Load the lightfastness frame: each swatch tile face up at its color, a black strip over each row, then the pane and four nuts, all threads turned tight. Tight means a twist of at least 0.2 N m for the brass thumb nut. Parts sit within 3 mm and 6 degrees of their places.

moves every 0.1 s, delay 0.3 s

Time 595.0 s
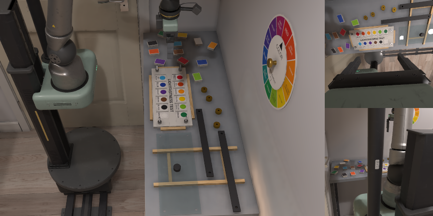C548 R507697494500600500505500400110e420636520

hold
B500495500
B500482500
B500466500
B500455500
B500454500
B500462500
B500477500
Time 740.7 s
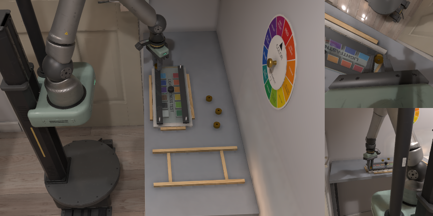C548 R495767544500600500447500585024e433644531

hold
R500501499500513500500e497502508
R500501499500524500500e494505517
R500500500500517500500
hold
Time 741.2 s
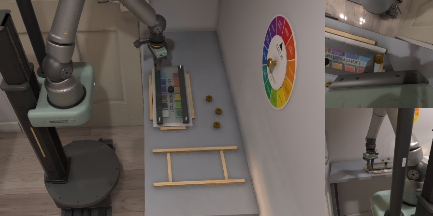C548 R495767544500600500462500592024e432644532

hold
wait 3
R500500500500500500510
hold
hold
hold
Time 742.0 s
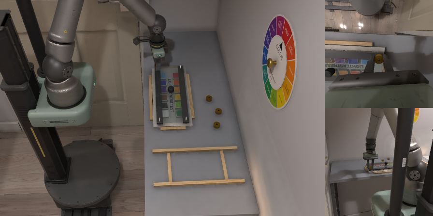C548 R495767544500600500481500598024e430645537

R500500500500488500500e499501505
R500500500499468500500
R500500500499454500500
R500499499500450500500
R500499500500461500480
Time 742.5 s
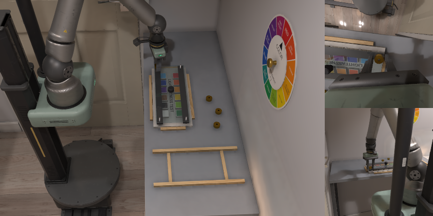C548 R495767544500600500474500597034e430645538

R500499500500481500500
R500500500
hold
R500500500500507500500
R500500500500520500500
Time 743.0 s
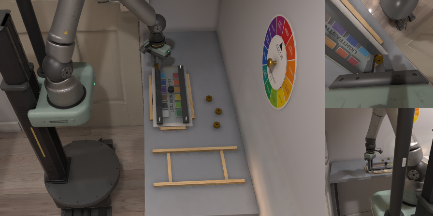C548 R495767544500600500417500556024e432644533

R500500500500526500500
R500500500500524500500
R500500500500517500500
R500500500500509500500
hold
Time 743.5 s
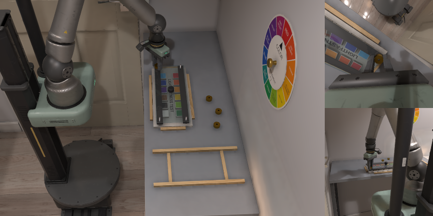C548 R495767544500600500435500576024e431644535

hold
R500500500500501500515
hold
hold
hold
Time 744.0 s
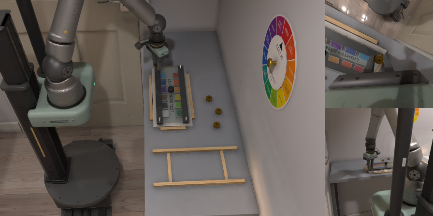C548 R495767544500600500444500583025e431645536

R500498500500497500500
R500496500500491500500
R501491499500480500500
R502485499500468500500
R506483495500458500500
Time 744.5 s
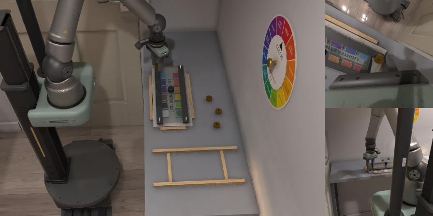C548 R495766544500600500441500581040e431645536

R515485489500453500500
R527490480500452501500
R539496471500451501500
R547500465500448500500
R550500462500446500500
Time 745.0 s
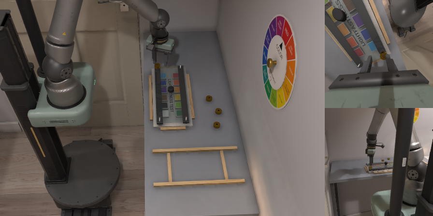C548 R500758540500600500402500522040e430642528

R552500461500445500500
R552501460500445500500
R552501461500445500500
R551500462501445500500
R544505467501447500500
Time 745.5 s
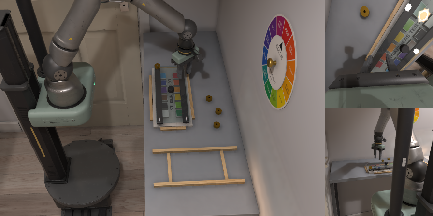C548 R527758520500600499430499429040e449649520

R531514476500450499500
R518520487500456499500
R508521494500465499500
R502518498500475499500
R500513501500484500500
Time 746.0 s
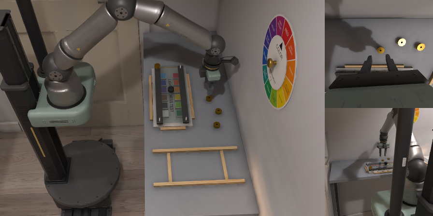C548 R549762503500600500522500402040e468662505

R500507500500492500500
R500502500
hold
R500500500500500500500
R500500500
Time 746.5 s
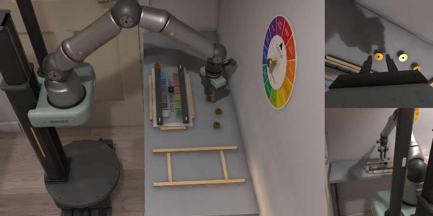C548 R551769502500600500554500416040e472666500

hold
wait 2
R500507500
R500513500
R500513500
R499509500
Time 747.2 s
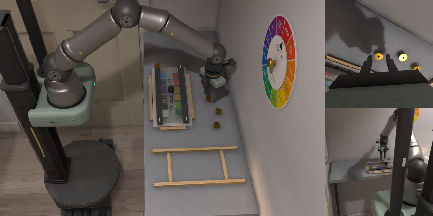C548 R551770502500600500554500416040e472666500

R500505500
hold
hold
R500500500500500500475
hold
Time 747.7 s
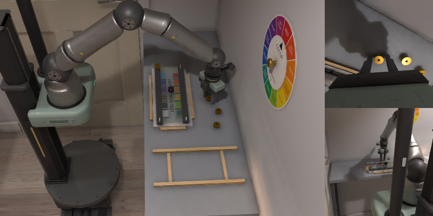C548 R551775502500600500554500416040e474669500

hold
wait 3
R500495500500495500500
R500488500500489500500
R500477500500481500500
R499468501500472500500
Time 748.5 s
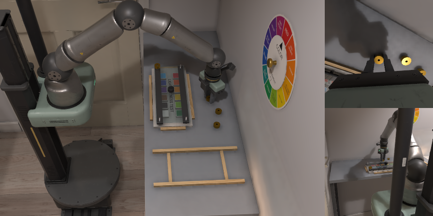C548 R551775502500600500554500416026e474669500

R497464504500462500500
R494465509500455500500
R489475517500451500500
R483487524500449500500
R481495528500449500500
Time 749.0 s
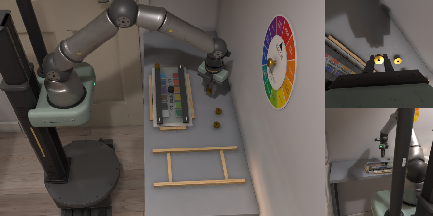C548 R550763503500600500581500441026e469663497

R480499529500450500500
R479500530500449500500e491492502
R479500531500449500500
R479500531500449500500
R479500530500449500500
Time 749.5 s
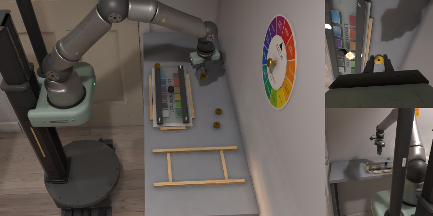C548 R541754516500600500591500541026e462657495

R479499530501449501500
R479500530500450501500
R481501527500454500500
R483501524501460500500
R488507518501469500500
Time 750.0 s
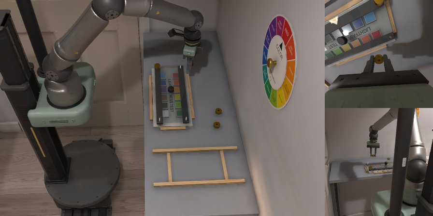C548 R529754533500600500515500599026e458654495

R491513512500478500500e510510493
R496515507500489500500e511511492
R499513502
R500508500500500500500
hold
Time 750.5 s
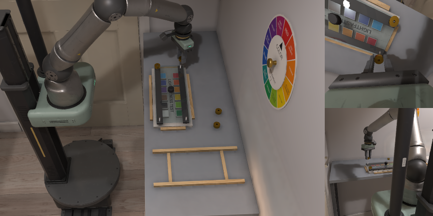C548 R521757545500600500449500586026e460656493

hold
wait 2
R500503500
R500506500
R501508500
R500508501
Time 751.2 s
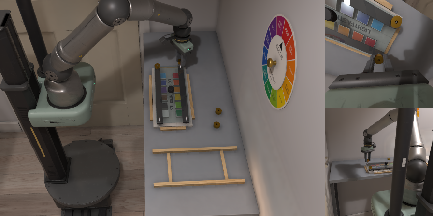C548 R521761545500600500447500585026e462658492

R500508501
R500507500
R500504500
hold
hold
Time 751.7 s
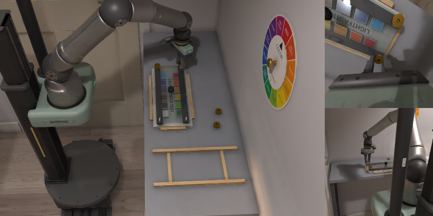C548 R521765545500600500447500585026e464659493

R500502500500523500500
R500501500500547500500
R500501500500556500500
R500501500500557500500
R500501500500556500500
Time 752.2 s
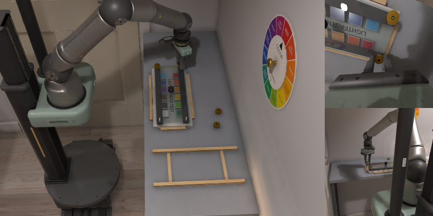C548 R521766545500600500469500595026e464659494

R500501500500556500500
R500501500500556500500
R500500500500555500500
R500500500500556500500
R500500500500556500500
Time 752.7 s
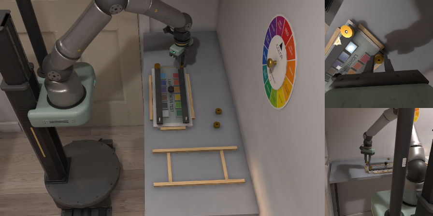C548 R521766545500600500569500572026e460655504

R500500500500556500500
R500500500500556500500
R501500500500556500500
R501500500500555500500
R501500500500555500500
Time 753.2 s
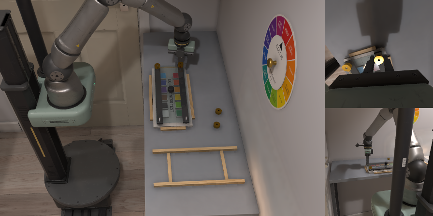C548 R521766546500600500596500473026e456653512

R501500500500556500500
R501500500500556500500
R500500500500556500500
R500500500500556500500
R500500500500555500500
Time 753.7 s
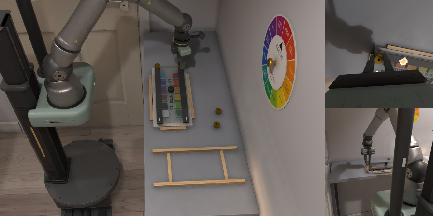C548 R521766545500600500523500403026e454652521

R500500500500555500500
R500500500500556500500
R500500500500556500500
R500500500500555500500
R500501500500555500500
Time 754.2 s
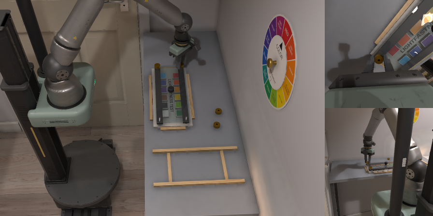C548 R521766545500600500425500434026e451653529

R500501500500556500500
R500501500500556500500
R500501500500556500500
R500501500500555500500
R500501500500555500500
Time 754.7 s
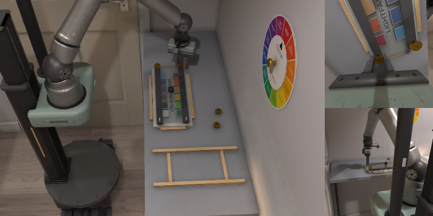C548 R521766545500600500406500534026e448654538

R500501500500556500500e494510523
R500501500500552500500e492517534
R500501500500532500500
hold
hold
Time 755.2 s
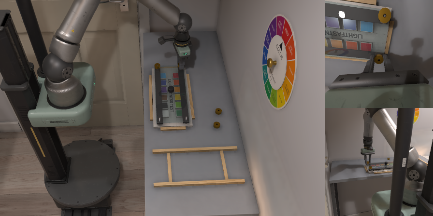C548 R521766545500600501485499599026e445658548

hold
R500501500500500500510
R500501500500500500508
hold
hold
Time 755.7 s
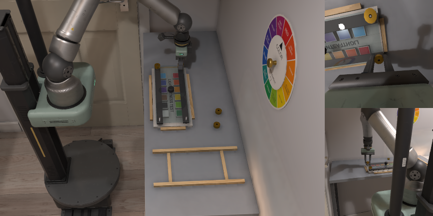C548 R521766545500600500503500600028e443661554

R500500500500488500500
R500500500500465500500
R500499500500450500500
R500499500500447500500
R500500500500446500500
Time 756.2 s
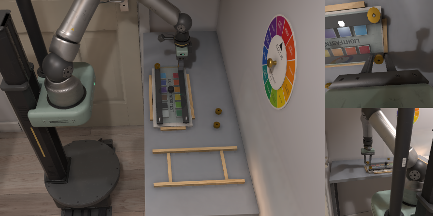C548 R521766545500600500488500599034e444661553

R500500500500446500500
R500500500500446500500
R500499500500446500500
R500500500500445500500
R500500500500445500500
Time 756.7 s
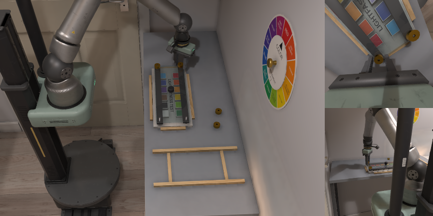C548 R521766545500600500409500541034e446656544

R500500500500446500500
R500500500500446500500
R500500500500446500500e504498488
R500500500500446500500
R500500500500446500500
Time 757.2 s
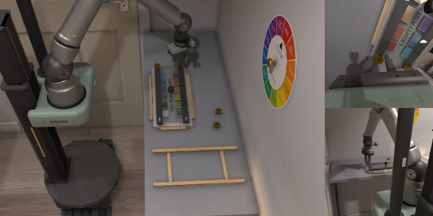C548 R521766545500600500419500441034e449653534

R500500499500446500500
R500500500500446500500
R500499500500446500500
R500499500500446500500
R500500500500446500500
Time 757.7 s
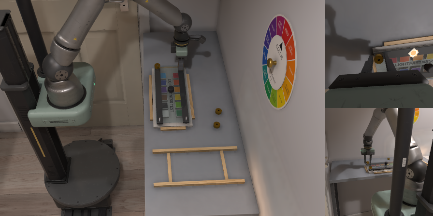C548 R521766545501600500500500400034e451652526

R500500500500446500500
R500500500500446500500
R500500500500446500500
R500500500500445500500
R500500500500445500500
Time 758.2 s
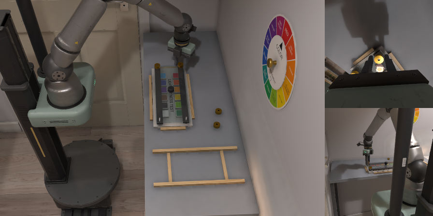C548 R521766545500600501591500459034e454652518

R500500500500446500500
R500500500500446500500
R500500500500446500500
R500500500500446500500
R500500500500446500500e505504488
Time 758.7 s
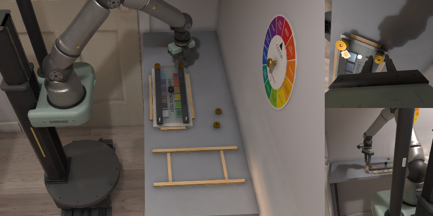C548 R521766545500600500581500559034e458653509

R500500500500458500481
R500500500500480500500
hold
hold
R500500500500514500500
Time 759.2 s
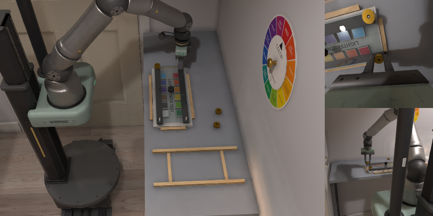C548 R521766545500600500504500600026e461655502

R500501500500537500500
R500501500500551500500
R500501500500556500500
R500501500500556500500
R500501500500556500500
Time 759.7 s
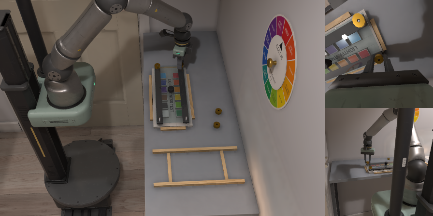C548 R521766545500600500529500596026e460655504

R500501500500556500500
R500501500500556500500
R500501500500556500500
R500501499499556500500
R499501499499556500500
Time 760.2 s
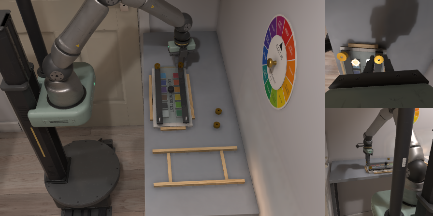C548 R521766546500600501600500510026e456653512

R499501500500557500500
R499501500500557500500
R499501500500556500500
R499501500500555500500
R499501500500556501500
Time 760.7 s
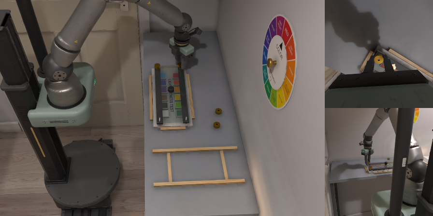C548 R521766545500600500564500423026e453652521

R499501500500556501500
R499501500500556500500
R499501500500556500500
R499501500500556500500e495504520
R499501500500556500500
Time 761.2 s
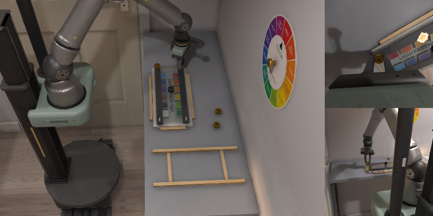C548 R521766545500600500452500412026e451653529

R499501500500556500500
R499501500500556500500
R499501500500556500500
R500501500500556501500
R500501500500556501500
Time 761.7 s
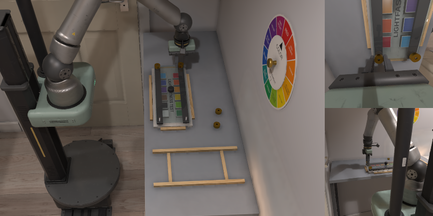C548 R521766545500600500400500501026e448654539

R500501500500556500500
R500501500500556500500
R500501500499544500500
R500501500499521500500
hold
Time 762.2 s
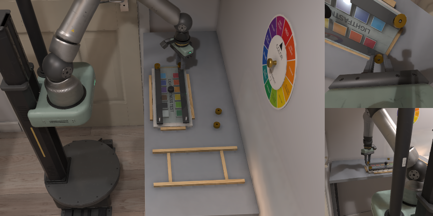C548 R521766545500600501453499589026e445658548

R500501500500500500500
hold
R500501500500499500510
R500501500500499500508
hold
hold
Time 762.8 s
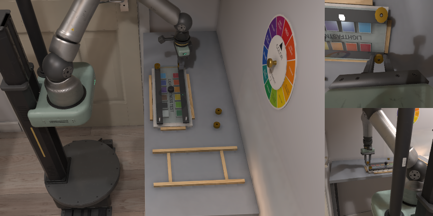C548 R521766545500600500481500598026e444660552

R500500500500488500500
R500500500500466500500
R500499499500450500500
R500499500500446500500
R500500500500446500500
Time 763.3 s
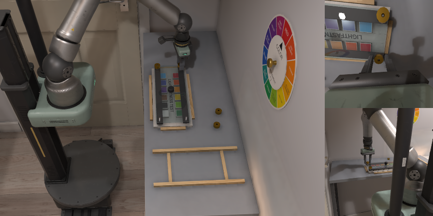C548 R521766546500600500473500596034e444660551

R500500500500446500500
R500500500500446500500
R500500500500445500500
R500500500500446500500
R500500500500446501500
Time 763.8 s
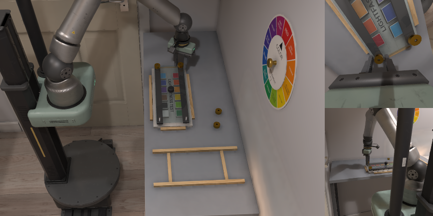C548 R521766545500600500404500529034e447655542

R500500500500446501500
R500500500500446500500
R500500500500446500500
R500500500500446500500e504499488
R500500500501446500500
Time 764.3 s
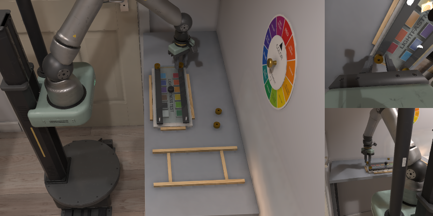C548 R521766545500600499427499432034e450653533

R500500500500445500500
R500500499500446500500
R500500501500446500500
R500500500500446500500
R500500500500446500500
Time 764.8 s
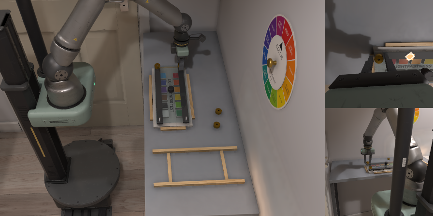C548 R521766545501600500523500403034e452652525

R500500500500446500500
R500500500500446500500
R500500500500446500500
R500500500500445500500
R500501500500445500500
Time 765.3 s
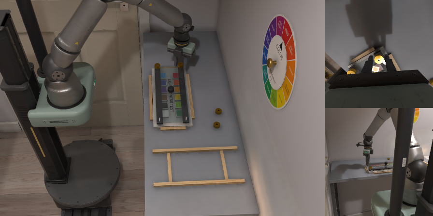C548 R521766545500600500596500471034e455652516

R500500500500446500500
R500500500500446500500
R500500500500446500500
R500500500500446500500e505504487
R500500500500446500500
